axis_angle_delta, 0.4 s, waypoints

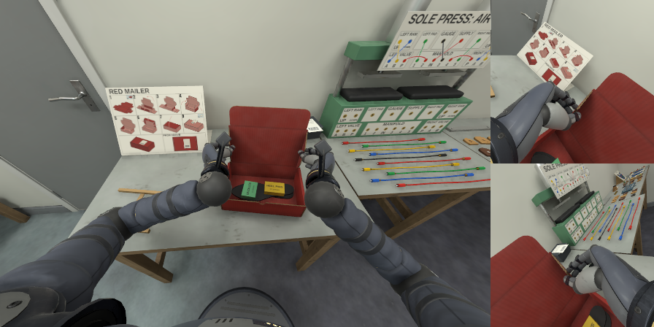R 535 -141 192, 81 42 -41, 46 -89 1, 5, tips 19 39 124, 21 59 127, 4 57 125, -13 51 120, -27 51 110. L 536 102 193, 81 -42 -42, -46 -89 -1, 4, tips 19 -39 124, 21 -60 127, 3 -57 125, -12 -52 121, -27 -51 109. Base. Head 6 46. Camera 129 8 545, 69 7 -72, 10 -99 0

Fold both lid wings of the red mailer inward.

right position: -0.7 -1.4 -0.2; rotation: 0.00 0.01 1.00 11.8; gripper: 1.0; thumb: -0.1 -0.4 0.0; index: -0.1 0.3 -0.1; middle: 0.0 0.3 -0.1; ring: 0.0 0.6 0.0; little: 0.0 0.5 0.0
left position: -0.7 1.5 -0.2; rotation: 0.00 0.01 -1.00 11.8; gripper: 0.8; thumb: -0.1 0.3 0.0; index: 0.0 -0.1 -0.1; middle: 0.0 -0.3 -0.1; ring: 0.0 -0.5 0.0; little: 0.0 -0.5 0.0
base: 0.0 0.0 0.0
